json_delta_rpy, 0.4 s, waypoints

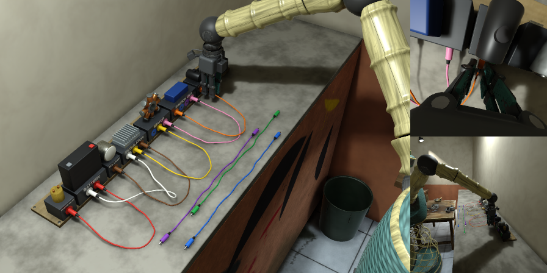R 778 -583 1067, 2 0 -100, -18 -98 0, 20. Base. Camera 286 649 2053, 28 -68 -67, -92 -39 0

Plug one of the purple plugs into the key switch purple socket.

{"arm": {"position": {"x": -38.2, "y": 17.3, "z": 29.6}, "rotation": {"roll": 0.1, "pitch": 0.0, "yaw": -9.2}, "grip": 0.30}, "base": {"forward": -0.2, "left": 0.0, "turn_left": 0.0}}
